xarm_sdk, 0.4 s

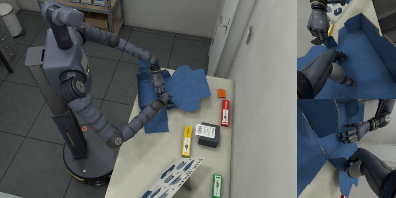R 599 -81 70, 71 2 -71, -2 100 1, 0, tips 15 40 124, 17 51 125, 6 45 63, -11 43 56, -22 42 51. L 528 80 17, 2 -1 -100, -15 99 -2, 85, tips 14 3 125, 21 -99 126, 4 -95 126, -12 -100 122, -27 -98 106. Base. Camera 303 -999 1437, 9 58 -81, 99 -15 1
right.set_servo_cartesian([599.2, -80.8, 70.4, 179.3, 45.1, -179.3])
right.set_gripper_position(0)
right.move_thumb(15.2, 39.8, 123.7)
right.move_index(16.7, 50.8, 125.4)
right.move_middle(6.1, 44.8, 63.2)
right.move_ring(-10.5, 43.5, 56.2)
right.move_little(-21.9, 41.7, 50.6)
left.set_servo_cartesian([528.3, 79.7, 16.8, -179.0, 0.8, -171.5])
left.set_gripper_position(749)
left.move_thumb(13.7, 2.7, 125.1)
left.move_index(21.4, -98.9, 125.8)
left.move_middle(4.1, -94.9, 125.6)
left.move_ring(-12.2, -99.6, 121.9)
left.move_little(-27.3, -97.9, 105.7)
base.move(0.0, 0.0, 0.0)

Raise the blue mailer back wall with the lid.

right.set_servo_cartesian([611.7, -86.4, 60.3, 180.2, 30.9, -182.4])
right.move_thumb(20.7, 78.4, 101.1)
right.move_index(25.8, 10.3, 98.3)
right.move_middle(6.2, 44.8, 63.1)
right.move_ring(-10.2, 42.8, 56.0)
right.move_little(-21.5, 41.7, 50.5)
left.set_servo_cartesian([525.4, 76.1, 20.2, -180.2, 0.1, -168.5])
left.set_gripper_position(695)
left.move_thumb(14.8, -3.7, 126.2)
left.move_index(21.2, -98.6, 125.9)
left.move_middle(2.2, -96.2, 127.8)
left.move_ring(-12.1, -100.1, 121.7)
left.move_little(-27.9, -99.1, 105.0)
